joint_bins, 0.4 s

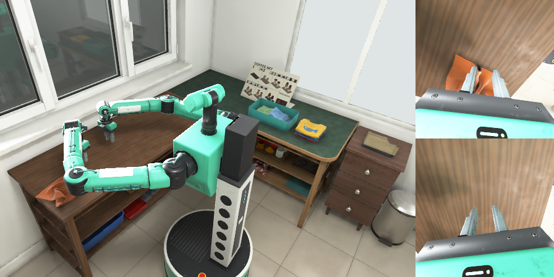R joints 90 -3 -82 55 -93 98 -33, 676 94 874, -3 0 -100, -100 -2 3, 30. L joints 91 46 -85 84 92 -96 -38, 662 305 873, -3 -1 -100, -97 -23 4, 31. Torso joints 482. Base. Camera -531 1012 1963, 40 -69 -60, -84 -54 5

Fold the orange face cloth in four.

128 128 128 128 128 128 128 69 128 128 128 128 128 128 128 73 128 141 181 128
